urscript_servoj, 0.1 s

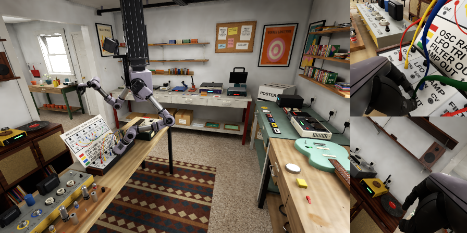R joints 28 18 123 -5 -89 16, 564 -396 1259, 44 -21 -87, 83 -27 48, 7, tips 15 31 124, 22 62 125, 5 44 74, -11 40 66, -27 38 60. L joints -42 20 127 13 -43 65, 294 287 898, 22 -57 -79, -79 -58 21, 0, tips 15 -37 124, 21 -54 125, 5 -45 63, -12 -42 56, -28 -40 51. Torso joints 724. Base. Camera 221 1545 1678, -31 -87 -38, -94 35 -3
servoj([0.4850, 0.3086, 2.1514, -0.0836, -1.5500, 0.2827]) # right
rq_move(237) # right
set_thumb([0.015, 0.031, 0.124]) # right
set_index([0.022, 0.062, 0.125]) # right
set_middle([0.005, 0.044, 0.074]) # right
set_ring([-0.011, 0.040, 0.066]) # right
set_little([-0.027, 0.038, 0.060]) # right
servoj([-0.7267, 0.3515, 2.2169, 0.2224, -0.7489, 1.1401]) # left
rq_move(255) # left
set_thumb([0.015, -0.037, 0.124]) # left
set_index([0.021, -0.054, 0.125]) # left
set_middle([0.005, -0.045, 0.063]) # left
set_ring([-0.012, -0.042, 0.056]) # left
set_little([-0.028, -0.040, 0.051]) # left
set_torso([0.724])
set_base([0.000, 0.000, 0.0000])

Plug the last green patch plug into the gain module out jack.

servoj([0.4862, 0.3098, 2.1527, -0.0824, -1.5528, 0.2825]) # right
rq_move(236) # right
set_ring([-0.011, 0.041, 0.066]) # right
set_little([-0.027, 0.038, 0.059]) # right
servoj([-0.7212, 0.3485, 2.2166, 0.2220, -0.7687, 1.1382]) # left
set_thumb([0.015, -0.041, 0.123]) # left
set_index([0.021, -0.050, 0.124]) # left
set_little([-0.027, -0.040, 0.051]) # left
set_base([0.000, 0.000, 0.0001])
